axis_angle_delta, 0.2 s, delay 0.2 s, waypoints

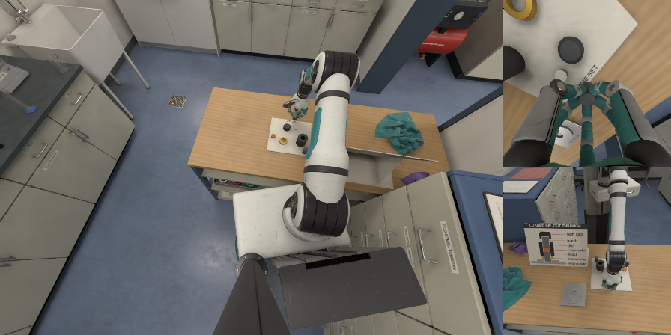R 676 -189 73, 1 0 -100, 81 -58 0, 20, tips 0 -18 146, 18 -6 146, 11 14 146, -10 14 146, -17 -6 146. Base. Camera 2 177 934, 39 -6 -92, -15 -99 0

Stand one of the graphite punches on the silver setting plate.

position: -1.3 -10.3 0.0; rotation: -0.98 0.18 0.05 0.3; gripper: 0.5; thumb: 0.0 1.3 -0.7; index: -2.1 0.6 -1.3; middle: -1.2 -1.7 -1.2; ring: 1.2 -1.6 -1.2; little: 1.9 0.7 -1.1
base: 0.0 0.0 0.0
